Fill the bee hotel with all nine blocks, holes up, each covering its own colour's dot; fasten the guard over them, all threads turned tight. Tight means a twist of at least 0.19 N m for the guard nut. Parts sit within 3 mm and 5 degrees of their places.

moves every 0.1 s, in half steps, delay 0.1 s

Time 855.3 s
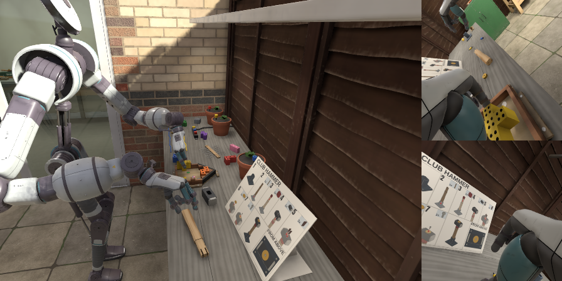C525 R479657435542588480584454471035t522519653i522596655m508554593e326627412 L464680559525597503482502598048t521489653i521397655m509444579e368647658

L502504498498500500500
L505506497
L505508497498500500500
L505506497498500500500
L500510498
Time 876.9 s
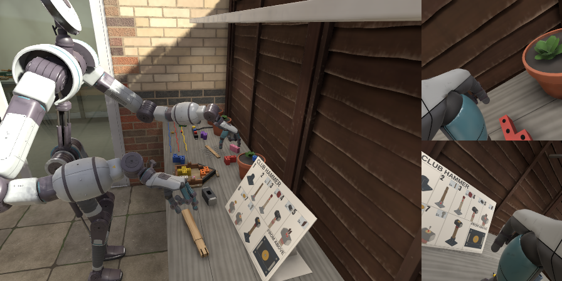C525 R479657435542588480584454471035t522519653i522596655m508554593e326627412 L534678604501600500403501475068t521502653i521382655m509446592e399632636

L500534500500498498500
L500518498
hold
L500502500
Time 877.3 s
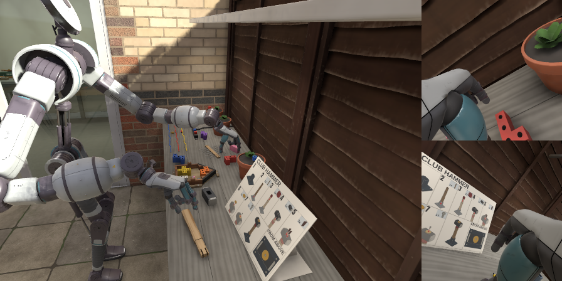C525 R479657435542588480584454471035t522519653i522596655m508554593e326627412 L534683604502600500404502474068t521502653i521382655m509446592e398633635

hold
hold
L500508498500502502500
L503514495t500499500i500501500
L506526491500504500500t500496500i500504500
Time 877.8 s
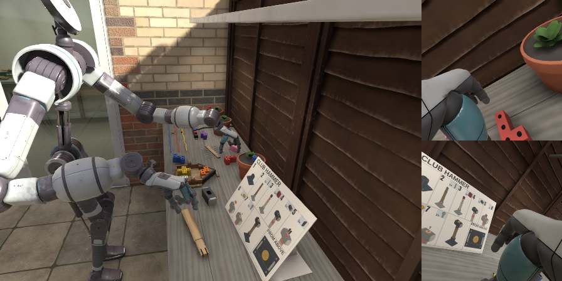C525 R479657435542588480584454471035t522519653i522596655m508554593e326627412 L534685604501600500403501475067t521502653i521382655m509446592e398633634

L506536489500506500500i500504500
L504540493t500501500i500499500
L502534498t500497500i500503500m500500499
L500524500t500499500i500501500m499500500
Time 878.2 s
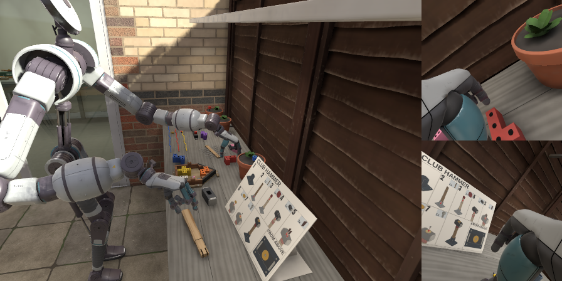C525 R479657435542588480584454471035t522519653i522596655m508554593e326627412 L535692602501600500403501477064t521500654i521385655m509446592e399634632

L500518500
Lt500494500i500506500m500500498
Lt500501500i500499500m500500501
Lt500495500i500504500m500500499
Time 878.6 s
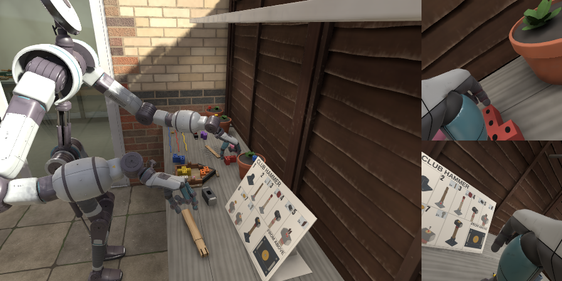C525 R479657435542588480584454471035t522519653i522596655m508554593e326627412 L535694602501600500403501477057t521495654i521390655m508446591e399634631

Lt500500499i500500499m500500502
Lt500497500i500503500m500500501
Lt500496500i500504500
Lt500495500i500506500
Lt500496500
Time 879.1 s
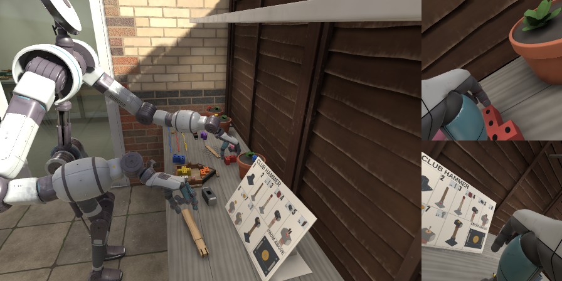C525 R479657435542588480584454471035t522519653i522596655m508554593e326627412 L535694602501600500403501477050t521491653i521394655m508446593e399634631

Lt500496500i500505500
Lt500497500i500503500
Lt500492500i501508500m500500497
Lt500487500i501513500m500501496
Lm500500496
Lt501486499i502514499m500500496
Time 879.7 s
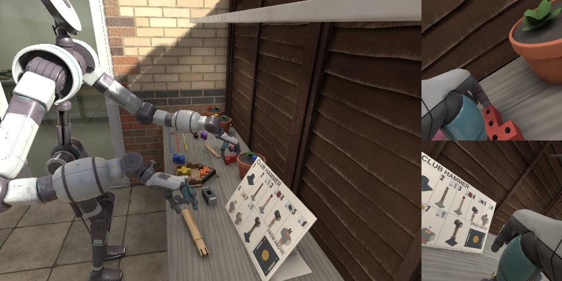C525 R479657435542588480584454471035t522519653i522596655m508554593e326627412 L535694602501600500403501477047t521489653i521397655m508446589e399634631

Lm500500496
Li501514499m500500496
Lm500500496
hold
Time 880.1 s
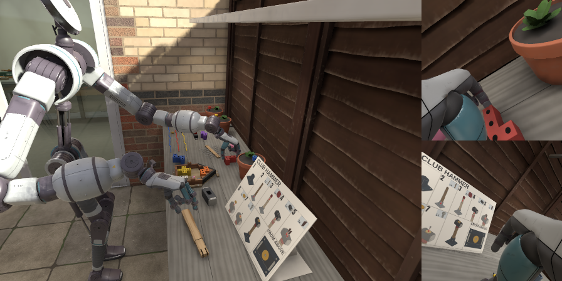C525 R479657435542588480584454471035t522519653i522596655m508554593e326627412 L535694602501600500403501477047t522489653i521397654m508446584e399634631

L498494500m501500496
L498484500
L500466500e503492513
L500446500m500499498e507488518
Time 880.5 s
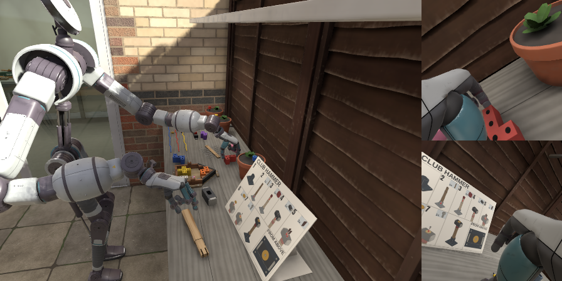C525 R479657435542588480584454471035t522519653i522596655m508554593e326627412 L535691602501600500403501477047t522489653i521397654m509446580e399634632

L489428496500500498500
L468422487499500496500
L444428476500502492500
L425438466499502485500
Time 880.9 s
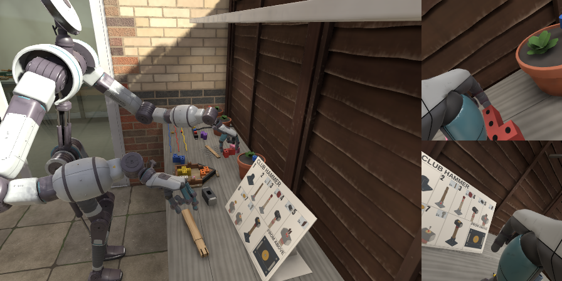C525 R479657435542588480584454471035t522519653i522596655m508554593e326627412 L529676600505600500403505478048t522489653i521397654m509445579e395636638

L410458461497502483500
L402474460498502481500e418554532
L402482458499504484500
L400492457498504489500
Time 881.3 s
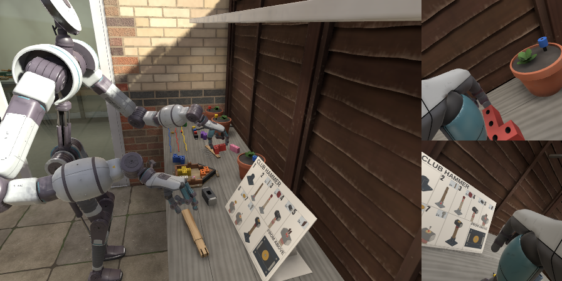C525 R479657435542588480584454471035t522519653i522596655m508554593e326627412 L511669592518598499404518479048t522489653i521397654m509445579e378647644

L401498455499502496500
L403502456500502500500
L405504454501502506500e455524501
L405506456501502515500
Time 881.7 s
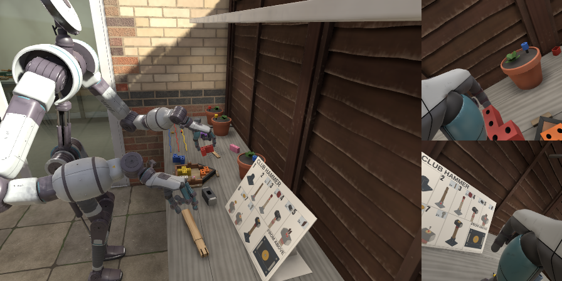C525 R479657435542588480584454471035t522519653i522596655m508554593e326627412 L491668583520598498404519481048t522489653i521397654m509445579e366654645

L408512459502502519500
L411520457504504521500
L418526461504504521500
L428532465503502517500e478512487
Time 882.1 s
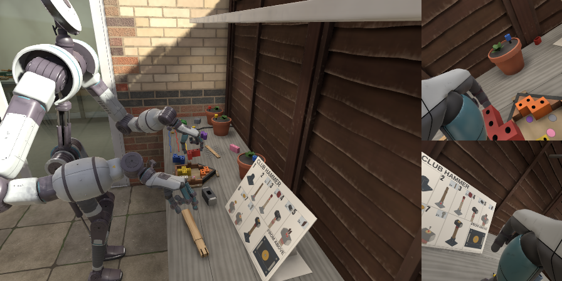C525 R479657435542588480584454471035t522519653i522596655m508554593e326627412 L473671575508600500402507483048t522489653i521397654m509445579e360657642

L444538472502500513500
R500500500 L461540482500500508500
L478534489t499486499m500499500
L487526495
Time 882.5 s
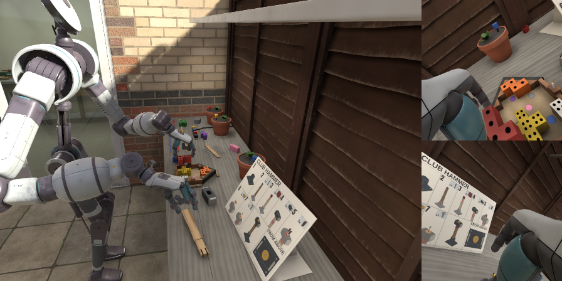C525 R479657435542588480584454471035t522519653i522596655m508554593e326627412 L463679571502600500401502483048t521489653i521397654m509445579e355660641

L496514497500500502500
L500506500
hold
hold
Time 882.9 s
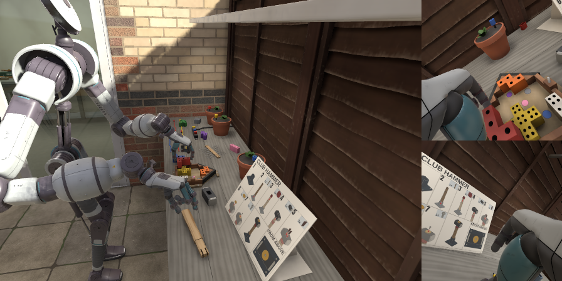C525 R479657435542588480584454471035t522519653i522596655m508554593e326627412 L463681571501600500401501483048t520489653i521397654m509444579e354660641

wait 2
L498500500
L496502499498498500500
L498504500
L500504500
L500504500
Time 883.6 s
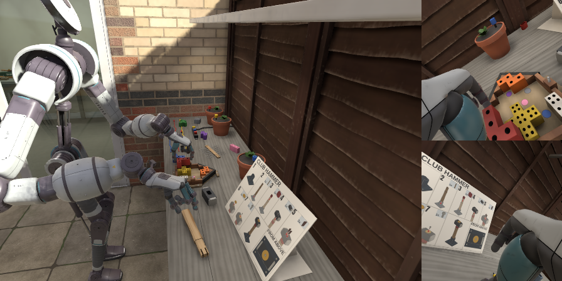C525 R479657435542588480584454471035t522519653i522596655m508554593e326627412 L462681571501600499402501482048t520489653i521397654m509444579e353660640

L500506500t502486499
L500506500
L500506500
L500508500
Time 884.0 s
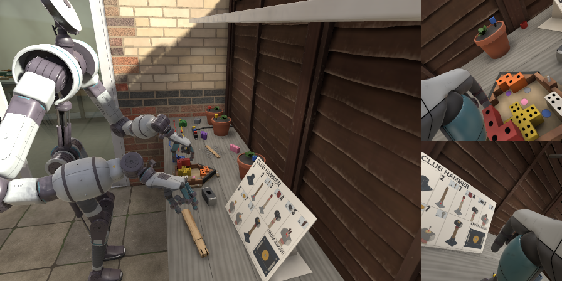C525 R479657435542588480584454471035t522519653i522596655m508554593e326627412 L463682570501600499402501482048t521489653i521397654m509444579e353660640

L500510500
L500510500
L500508500
L500506500
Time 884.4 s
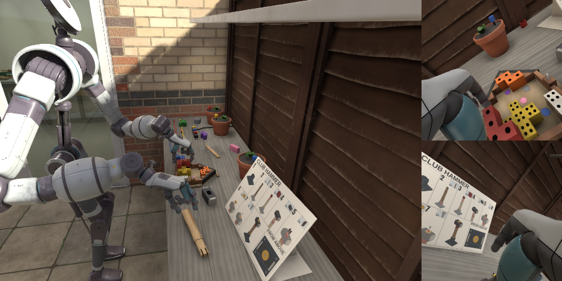C525 R479657435542588480584454471035t522519653i522596655m508554593e326627412 L463684570501600499402501482048t522489653i521397654m509444579e352661640

L500504500
L500504500
L500506500
L500508500
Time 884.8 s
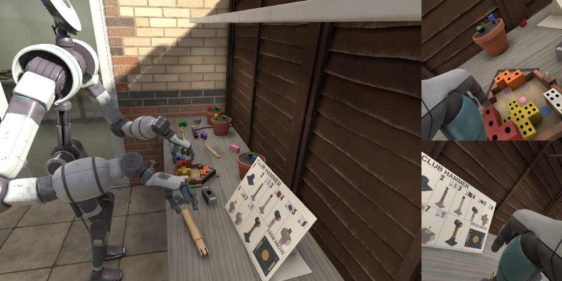C525 R479657435542588480584454471035t522519653i522596655m508554593e326627412 L462685570501600499402501482048t522489653i521397654m509444579e352661640

L500510500
L500512500
L500512500
L498512502
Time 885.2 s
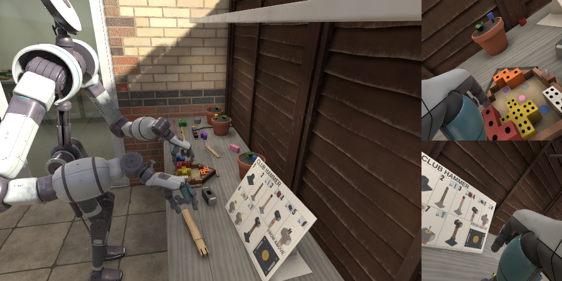C525 R479657435542588480584454471035t522519653i522596655m508554593e326627412 L462688570501600499402501482048t522489653i521397654m509444579e351661640

L498510502
L500508500
L500506500
L500504500
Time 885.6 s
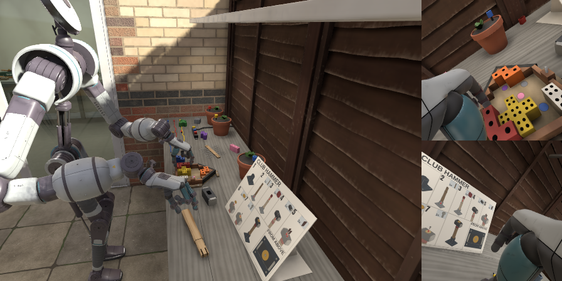C525 R479657435542588480584454471035t522519653i522596655m508554593e326627412 L462689571501600499402501482048t522489653i521397654m509444579e350661640

hold
L500500500
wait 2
Lt500493500i501507500
Lt500499500i500501500
Lt500501500i500499500
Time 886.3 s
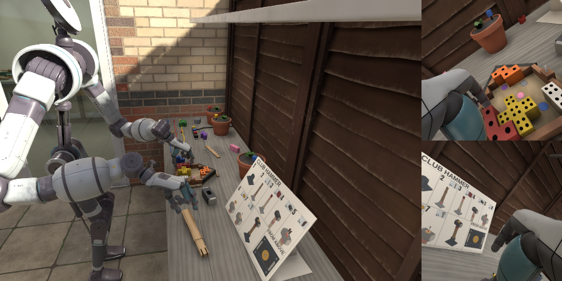C525 R479657435542588480584454471035t522519653i522596655m508554593e326627412 L462690571501600499402501482049t521490653i521397655m509444579e350661640

hold
Lt500501500i500499500
Lt500501500i500499500
Lt500504500i500495500m500500501
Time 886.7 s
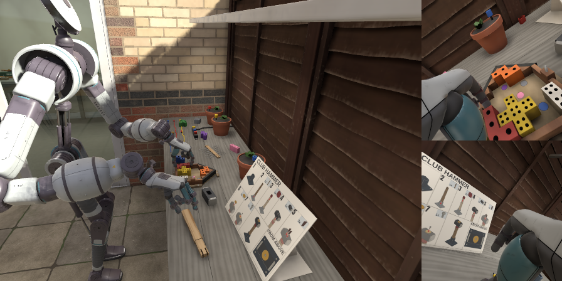C525 R479657435542588480584454471035t522519653i522596655m508554593e326627412 L462690571501600499402501482051t521491653i521395654m509444579e350661640

Lt500503500m500501507
Lm500502509
Lt500500501m499502509
Lt500499500m499500507
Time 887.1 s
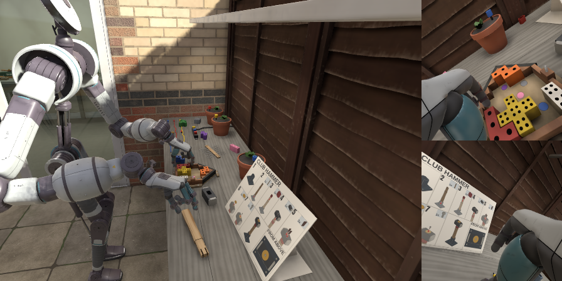C525 R479657435542588480584454471035t522519653i522596655m508554593e326627412 L462690571501600499402501482055t521494653i521391654m509446586e350661640

Lt500499500
Lm500499503
hold
Lm500500501
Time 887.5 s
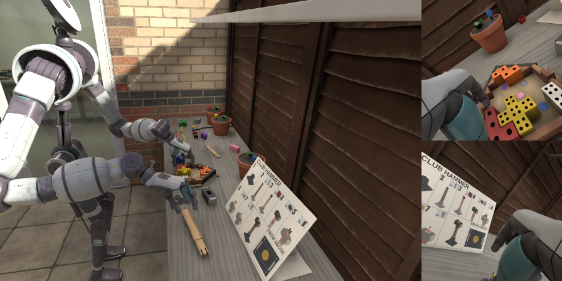C525 R479657435542588480584454471035t522519653i522596655m508554593e326627412 L462690571501600499402501482055t521493653i521391654m508445593e350661640

L500496500
L500486500e507496504
L500468502t500504500i500497500e513494507
L496448507t500507500i500493500e516492509
L491440527502504500500t500508500i500493500
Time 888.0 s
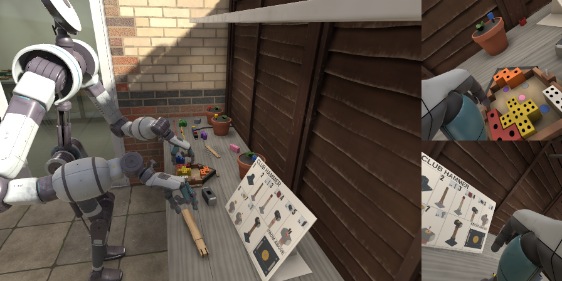C525 R479657435542588480584454471035t522519653i522596655m508554593e326627412 L462684571501600499402501482060t521497653i521387655m508445593e352661641

L479444555502508500500
L468462579502510502500
L463482592500510502500
L466500589500510500500e447476589
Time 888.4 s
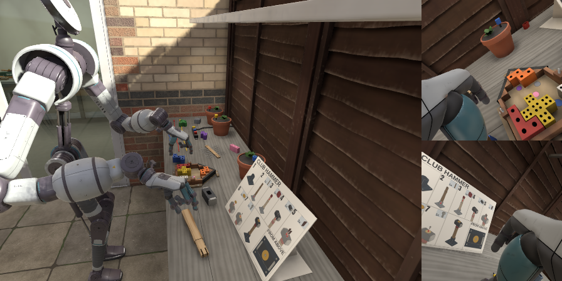C525 R479657435542588480584454471035t522519653i522596655m508554593e326627412 L456676585501600500401501488067t521502653i521383655m508445593e347657654

L470516580500510500500
L476526560500508500500
L483532543500506500500
L489530524500504500500
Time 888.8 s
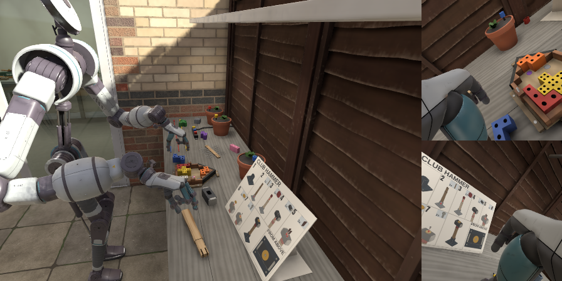C525 R479657435542588480584454471035t522519653i522596655m508554593e326627412 L451680598502600500400502494067t521502653i521383655m508445593e337653668

L495524513
L499514506
hold
hold
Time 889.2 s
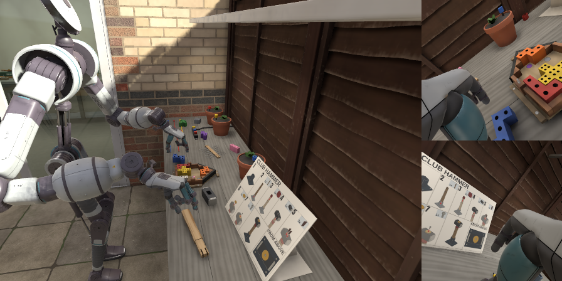C525 R479657435542588480584454471035t522519653i522596655m508554593e326627412 L451683600502600500400502495067t521502653i521383655m508445593e334653669

hold
L502508500500502500500
L504516501500504500500t500498500i500502500
L505528503500506500500i500501500
L505534503500506500500t500496501i500504501m500500499
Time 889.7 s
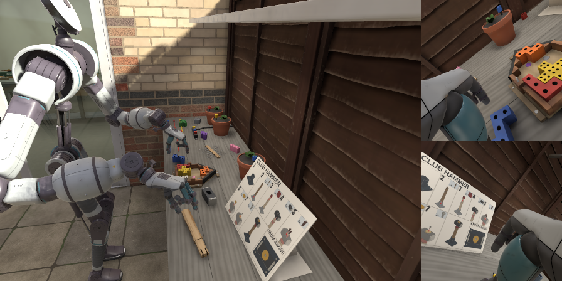C525 R479657435542588480584454471035t522519653i522596655m508554593e326627412 L451686600502600500400502497065t521500653i521384655m508445593e334653669

L504536503t500499500i500501500m501500500
L500532500m500500501
L500524500t500495500i501504500m500500499
L500516500t500489501i501510501m500501496
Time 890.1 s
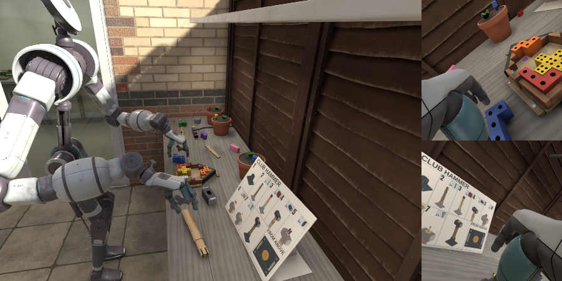C525 R479657435542588480584454471035t522519653i522596655m508554593e326627412 L451693601501600500400501499061t521498653i521387655m508445593e332653669

Lt500499500i500500499m500501500
Li500496499m500500502
hold
Lt500499499i500505500
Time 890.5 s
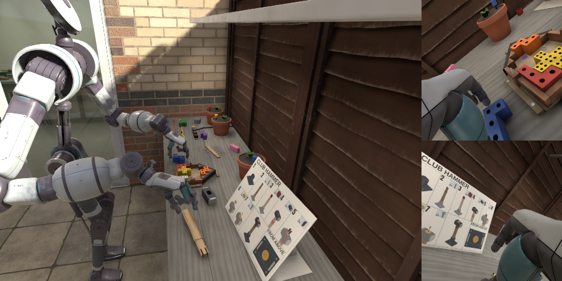C525 R479657435542588480584454471035t522519653i522596655m508554593e326627412 L452694601502600500400502499059t521496654i522387654m509446593e332654669

Lt500497500
Lt500496500i500507500
Lt500495500i500506500
Li500506500
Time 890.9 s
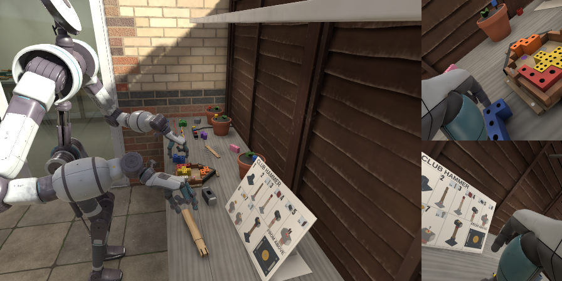C525 R479657435542588480584454471035t522519653i522596655m508554593e326627412 L452694601502600500400502499051t521492653i522395654m509446593e332654669

Lt500496500i500506500
Lt500498500i500504500m500500499
Lt500492500i501508500m500500497
Lt500487500i501512500m500501496
Lt500486500i501513500m500500496
Lt501485499i501514499m500500496
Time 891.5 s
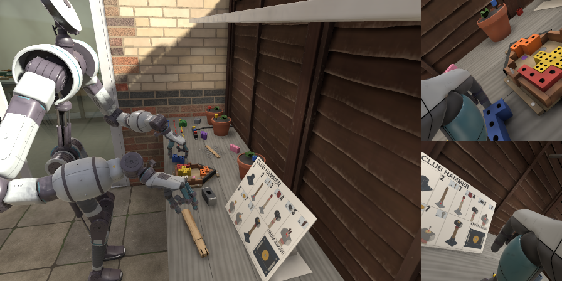C525 R479657435542588480584454471035t522519653i522596655m508554593e326627412 L452694601502600500400502499048t521491653i521398655m509446590e332654669

Lm500500496
Lm500500496
Lm500500496
hold
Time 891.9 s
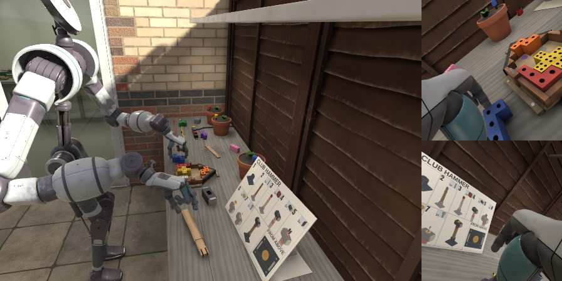C525 R479657435542588480584454471035t522519653i522596655m508554593e326627412 L452694601502600500400502499048t522490653i521399655m509446584e332654669

L500496500t500486500m500500496
L500486500
L500466500
L500444500t501485499m500498498e518488512
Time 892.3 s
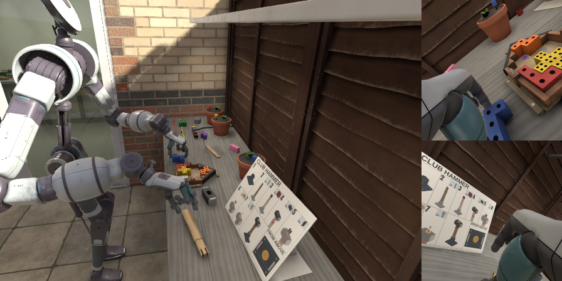C525 R479657435542588480584454471035t522519653i522596655m508554593e326627412 L452692601502600500400502499048t521491653i521399655m509446580e333653669

L502428488500500498500e528492504
L509420467499498496500e538502485
L512428441497494493500e543516460
L520438422496492489500e545522440
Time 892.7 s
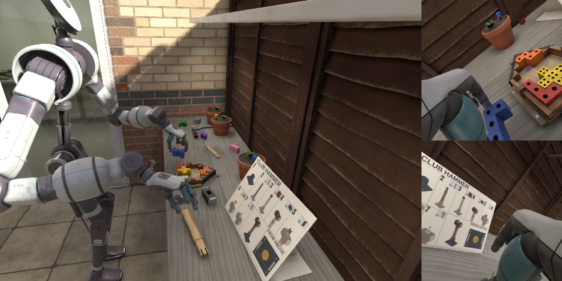C525 R479657436542588480584454471035t522519653i522596655m508554593e326627412 L453678597504600499400504498049t521490653i521399655m509444578e339653667

L523458409496492489500e544526425
L526474403498492491500
L527488399499492496500
L528496400500492500500
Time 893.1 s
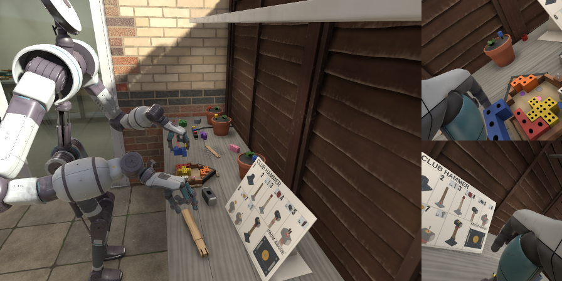C525 R479657435542588480584454471035t522519653i522596655m508554593e326627412 L458669578511599497401510492049t521490653i521399655m509444578e348659650

L528504400501492504500
L528512400502492509500e558504406
L525522407502492509500
L524526421502494509500
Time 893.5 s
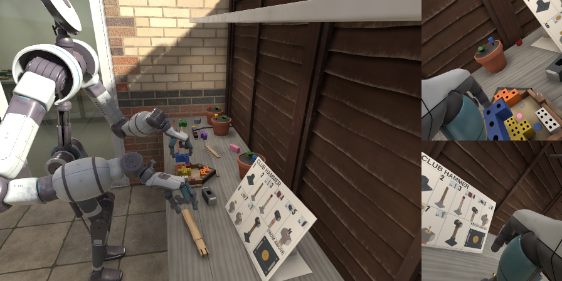C525 R479657435542588480584454471035t522519653i522596655m508554593e326627412 L463671558506600499401506486049t522490653i521399655m509444578e360660630

L516534440502496509500
L513532458
L509528475500498500500
L504522489500498500500t500486500
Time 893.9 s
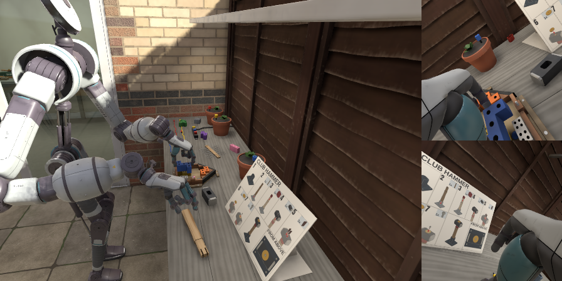C525 R479657435542588480584454471035t522519653i522596655m508554593e326627412 L467677546502600501401502483049t522490653i521399655m509444578e363660620

L501514496
hold
hold
hold
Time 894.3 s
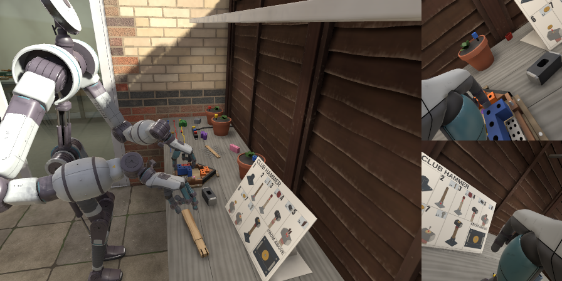C525 R479657435542588480584454471035t522519653i522596655m508554593e326627412 L467680545502600501402502483049t521491653i521399655m509444578e363661619

hold
L502502500
L504502501
L504504501
L502504500
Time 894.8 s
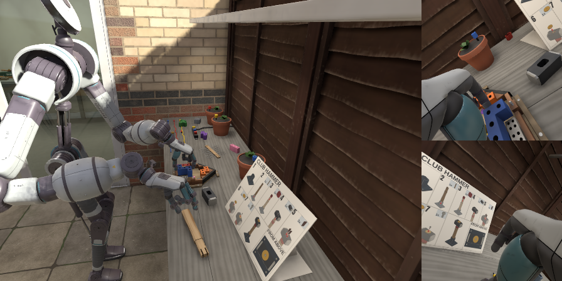C525 R479657435542588480584454471035t522519653i522596655m508554593e326627412 L467681545502600501402502483049t521491653i521399655m509444578e363661619

L500504500
L500504500
L500504500
L500506500
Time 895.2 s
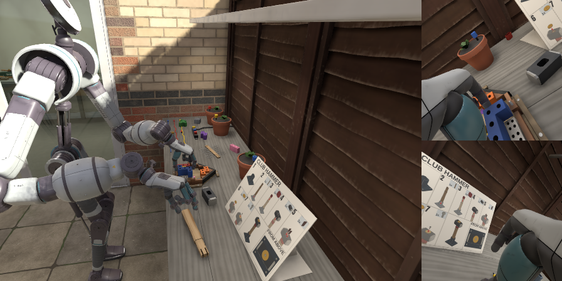C525 R479657435542588480584454471035t522519653i522596655m508554593e326627412 L468682545502600501402502483049t521491653i521399655m509444578e362661619

L500506500
L500510500
L500510500e503500507
L500510500
